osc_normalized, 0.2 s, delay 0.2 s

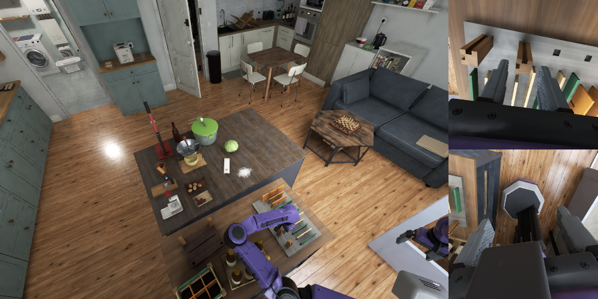R 401 -240 413, 0 0 -100, -35 -94 0, 94. L 425 265 147, 0 0 -100, 68 73 0, 42. Base. Camera -82 421 1315, 64 25 -73, 33 -94 -3

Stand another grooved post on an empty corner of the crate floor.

[0.000, 0.000, 0.000, 0.000, 0.000, 0.000, -1.00, 0.002, -0.002, -0.107, -0.004, -0.005, 0.007, 0.10, 0.000, 0.000, 0.000]
